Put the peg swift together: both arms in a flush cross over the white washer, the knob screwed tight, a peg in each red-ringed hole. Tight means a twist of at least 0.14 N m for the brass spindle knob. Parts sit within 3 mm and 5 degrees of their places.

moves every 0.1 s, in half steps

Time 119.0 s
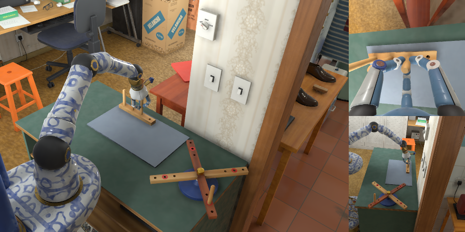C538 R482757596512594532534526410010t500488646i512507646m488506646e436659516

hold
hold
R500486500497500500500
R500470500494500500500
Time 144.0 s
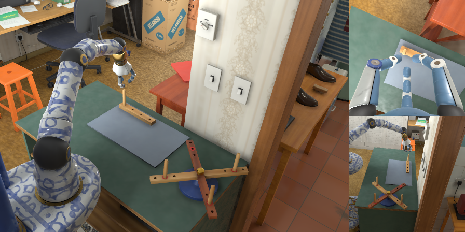C538 R460732609508594534573518434027t500479646i519511646m481511647e427656515

R492538524500494500500
R500528511
R500518506
hold
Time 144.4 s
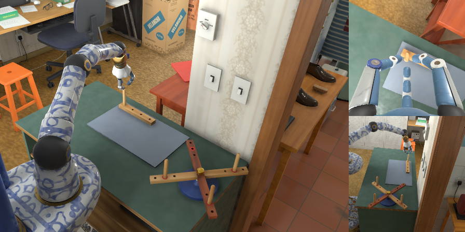C538 R458739614507594533575517437027t500479646i519511646m481511647e428662518

R500502500
hold
hold
hold
R500512500
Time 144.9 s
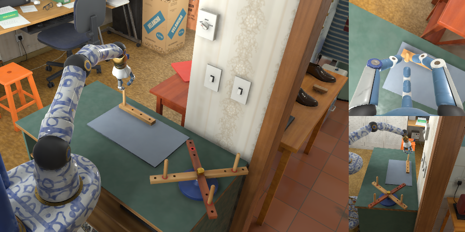C538 R458739614507594534576517437027t500479646i519511646m481511647e428662518

R500528500
R500548500
R501560499
R501560499
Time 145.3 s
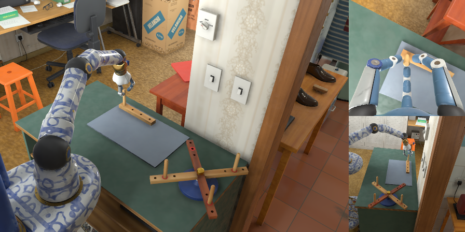C538 R458748614507594533576517437027t500479646i519511646m481511647e428666519

R500550500
R500534500
R500522500
hold
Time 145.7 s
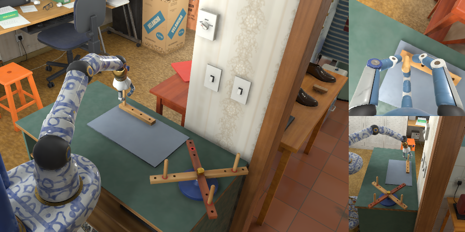C538 R458756614507594533576517437027t500479646i519511646m481511647e429670521

hold
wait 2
Rt500504500i496498500m504497500
hold
Rt500504500i496497500m504497500
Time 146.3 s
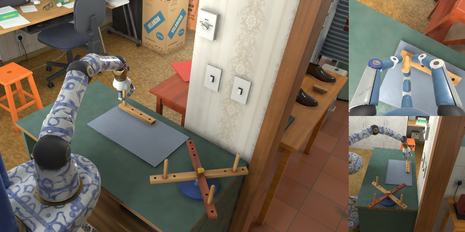C538 R458757614507594534576517437023t500481646i517510647m483510647e429670521

Rt500504500i496497500m505497500
Rt500504500i496497500m505497500
Rt500504500i496498500m505497500
Rt500503498i495497497m506497497
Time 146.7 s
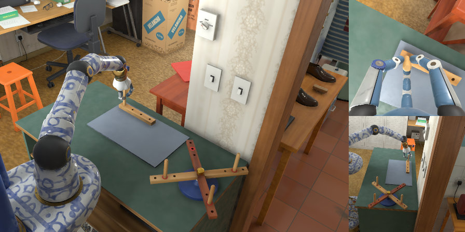C538 R458756614507594534576517437014t500485647i514508647m487507648e429670521

Rt500511494i485491491m516491490
Rt500519488i476486482m525486481
Rt500521487i474485480m526485479
Rt500520488m525486481
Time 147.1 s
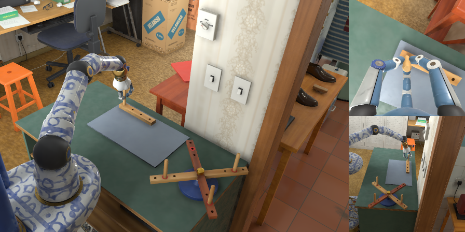C538 R458757614507594533576517437010t500487645i512507646m489506646e429670521

R500500500
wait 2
R500486500497500500500
R500468500496500498500
R504442496493500498500
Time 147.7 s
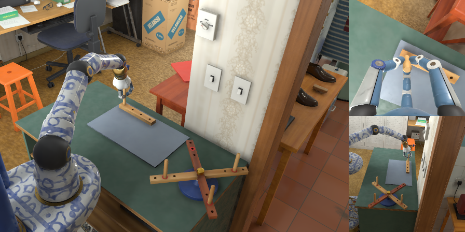C538 R458754614507595532576516437010t500487645i512507646m490506646e429669521

R512422489493502498500
R533422465493508498500
R551430443497512500500
R565448427499516501500
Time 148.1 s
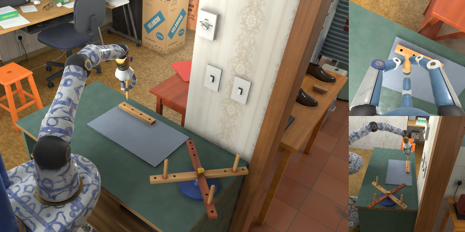C538 R464739608509596528573513432010t500487645i512507645m490506646e429659517

R573462420500520500500
R577474418499522499500
R576480417497522500500
R576484417497520500500
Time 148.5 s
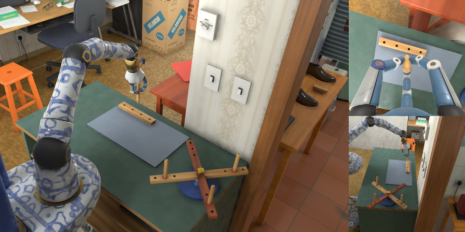C538 R478733593513595527564513424010t500487645i512507645m490506646e432645508

R577486418497520500500
R577488418499520499500e513472473
R577490416500522500500
R576490417500522500500
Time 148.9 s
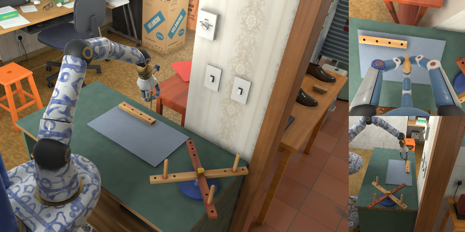C538 R496730573517595525550513414010t500487645i512507645m490506646e436638502

R576490417497520500500
R578490417497520500500
R578490417497520500500
R578490417500522500500
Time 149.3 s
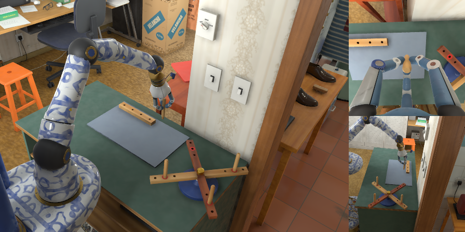C538 R510728558519596522538513409010t500487645i512507645m490506646e441635496

R577492416500522500500i476484482
R576496417500520500500
R574500418499520499500
R571506424499520499500
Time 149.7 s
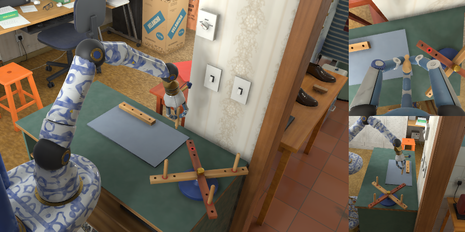C538 R528727538523596518523513403010t500487645i512506646m490506646e448633492

R567514428499518499500
R555522442500514500500t500514493i481488488m518489488
R544530453500512500500i482489489m517490489
R530534468500508500500
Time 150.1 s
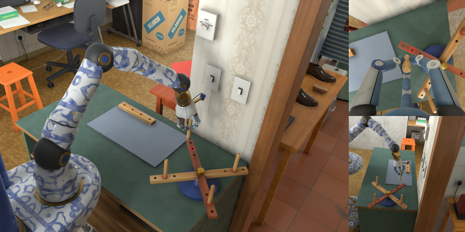C538 R540731525524596516512513402010t500486646i512507646m489506646e456636490

R517532481
R507526490499502499500
R502518496
R500508500
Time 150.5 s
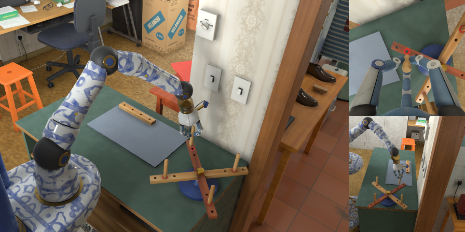C538 R543737523525596514510512401010t500486646i512507646m489506646e459638491

hold
hold
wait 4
R501500501
R504504502503500500500
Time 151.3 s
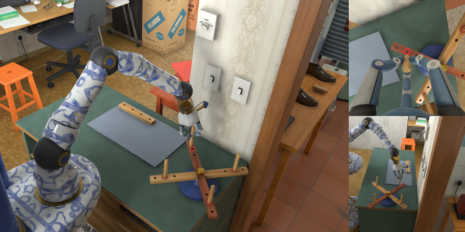C538 R543737523525596514510512401010t500486646i512507646m489506646e459638491

R508506503
R508506503i483488488m517490489
R508504503501500499500
R506506503
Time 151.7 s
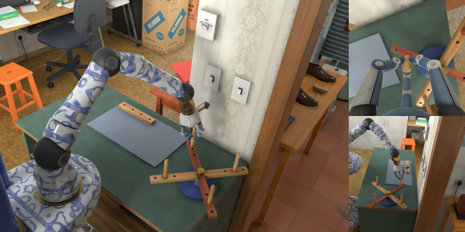C538 R544739524525595516510514401010t500486646i512506646m489506646e461639491

R504508502501500499500
R504508502501500499500
R503510500
R503510500501500499500
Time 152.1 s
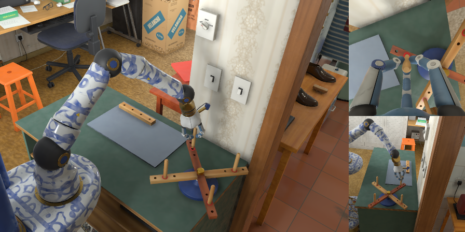C538 R545740524526595517510514402010t500486646i512506646m489506646e462640492

R500510500
R500510500
R500510500
R500510500
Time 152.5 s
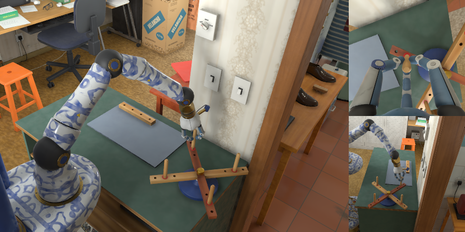C538 R545743524527595517510515402010t500486646i512506646m489506646e462641492

R500510500
R500510500
R500510500
R500510500
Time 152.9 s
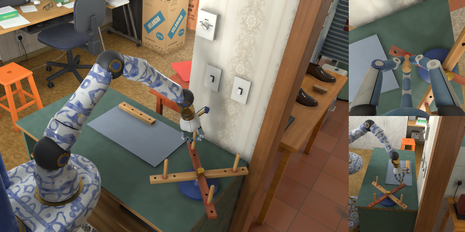C538 R545745524527595517510515402010t500486646i512506646m489506646e463642492

R500506500
R500502500
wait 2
Rt500508496i491494495m508495495
Rt500501500i499500500m501500500
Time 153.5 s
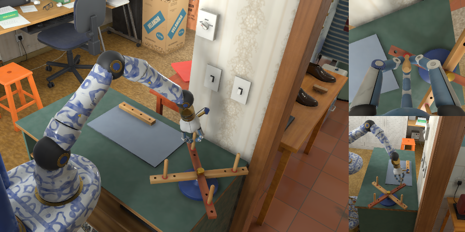C538 R545746524527595517510515402011t500486646i513506646m489506646e463642492

Rt500499500i501500500m499500500
Rt500498500i501500500m499501500
Rt500498499i501500499m498501499
Rt500498499i502501499
Rt500495500i504503500m495503500
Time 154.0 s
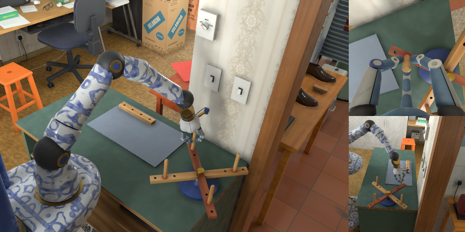C538 R545746524527595517510515402016t500483646i515508646m487507646e463642492

Rm495503501
Rt500497501
hold
Rm499501500
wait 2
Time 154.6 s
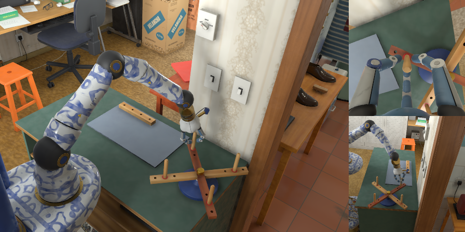C538 R545746524527595517510515402026t500479646i518510646m482510647e463642492

R500488500t500494500i505503500m495503500
R500472500t500489500i510506500m490506500
R500448500t500484500i514508500m486508500
R499426496
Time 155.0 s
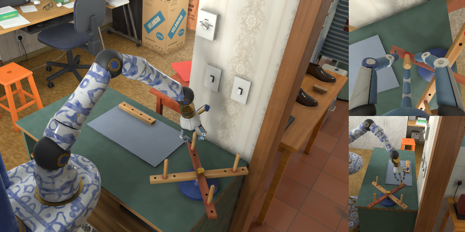C538 R545742524527595517510515402040t500471647i524514646m476514646e462640491

R499412482501500499500
R498410463503500497500t500498500
R497424439500500497500
R498436419497500497500
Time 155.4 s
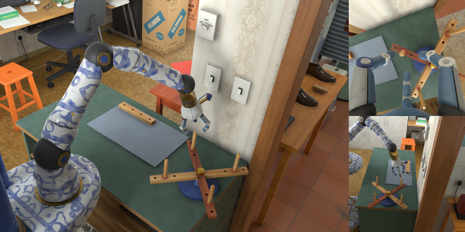C538 R545723517529594518510516402059t500462647i533519646m467519646e456630484

R498448408496502498500
R498454402493502498500
R498458402492502500500
R497460401492502500500
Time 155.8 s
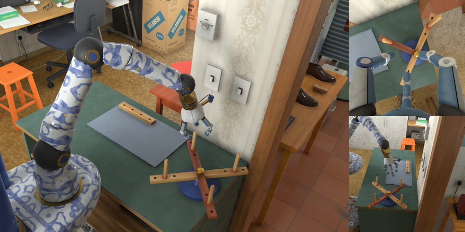C538 R544713497530594515510512401060t500462647i533519646m467519646e451623473

R497464398492502500500
R498466400492500500500
R498468400492500500500
R498470400492502500500
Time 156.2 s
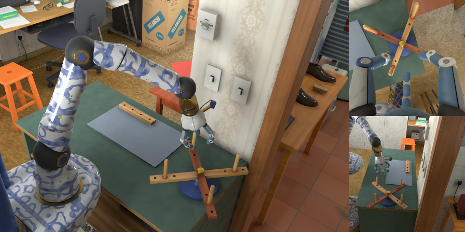C538 R544705476531595510509507401060t500462647i533519646m467519646e448618464

R498474405493502501500
R498482414493502501500
R498492425493502498500
R499498438494502494500
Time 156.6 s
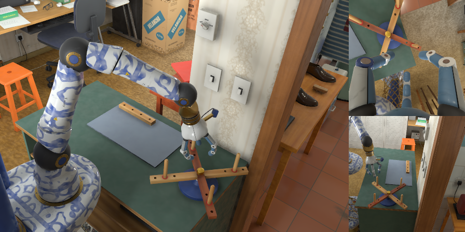C538 R543701457531595505508503400060t500462647i533519646m467519646e446616458

R498506452494500494500
R498514466
R499516482499500499500
R500514492
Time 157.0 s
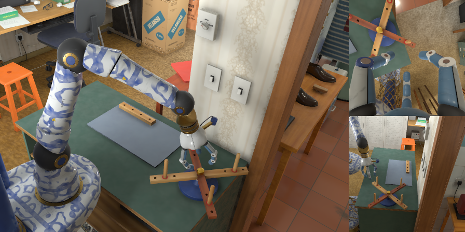C538 R543704450534594503508500400060t500462647i533519646m467519646e446615455

hold
hold
hold
R500500500
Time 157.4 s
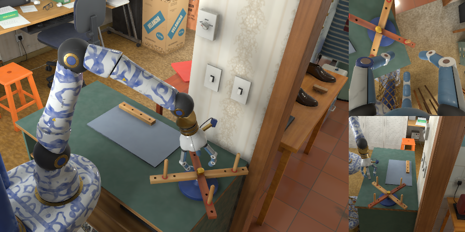C538 R543705449534594503508500400060t500462647i533519646m467519646e446615456

hold
hold
hold
hold
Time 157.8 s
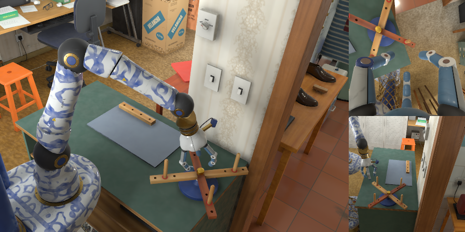C538 R543705449534594503508500400060t500462647i533519646m467519646e446615456

hold
hold
hold
hold
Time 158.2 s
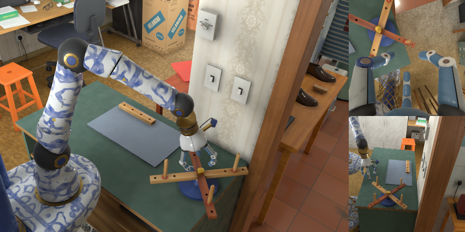C538 R543705449534594503508500400060t500462647i533519646m467519646e446615456

done
